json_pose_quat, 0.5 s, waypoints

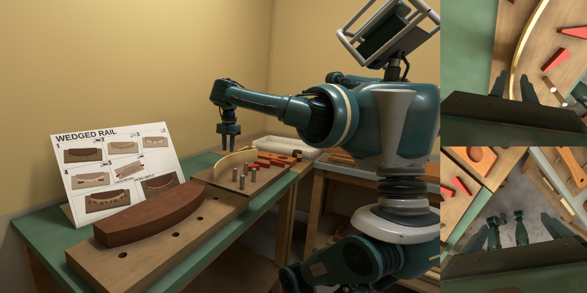R 391 -144 251, 0 0 -100, 0 -100 0, 110. L 548 296 126, -2 0 -100, -82 -57 2, 30. Base. Camera -487 716 437, 91 -33 -26, -34 -94 2
{"right": {"position": [0.391, -0.144, 0.251], "rotation": [0.000, 1.000, 0.000, 0.000], "gripper": 0.110}, "left": {"position": [0.548, 0.296, 0.126], "rotation": [0.005, 0.886, -0.463, -0.009], "gripper": 0.030}, "base": [0.000, 0.000, 0.000]}

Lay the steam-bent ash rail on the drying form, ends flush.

{"left": {"position": [0.558, 0.285, 0.091], "rotation": [0.005, 0.883, -0.469, -0.006]}}
